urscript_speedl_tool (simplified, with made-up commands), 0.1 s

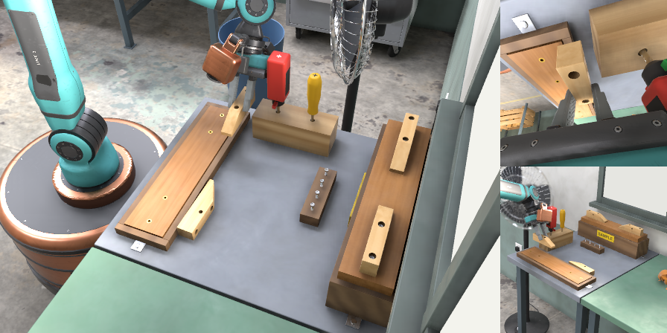R -50 705 853, -20 86 -47, 92 0 -39, 26. Camera 800, -3 73 68, 100 3 0

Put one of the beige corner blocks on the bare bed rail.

speedl(in_tool([-0.025, -0.144, 0.087, 0.00, 0.00, 0.00]), a=5)
rq_move(255)
